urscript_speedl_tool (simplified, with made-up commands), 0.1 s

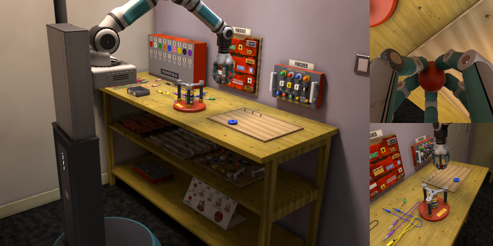R 203 514 2036, -1 100 0, 59 1 -81, 27, tips 0 -21 145, 21 -7 146, 13 18 145, -13 17 146, -20 -6 145. Base. Camera 704, 0 35 94, 100 -1 0

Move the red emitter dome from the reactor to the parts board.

speedl(in_tool([0.093, 0.224, 0.110, 0.00, 0.01, 0.48]), a=5)
rq_move(236)
set_thumb([0.000, 0.000, 0.000])
set_index([0.000, 0.000, 0.000])
set_middle([0.000, 0.000, 0.000])
set_ring([0.000, 0.000, 0.000])
set_little([0.000, 0.000, 0.000])
set_base([0.000, 0.000, 0.00])
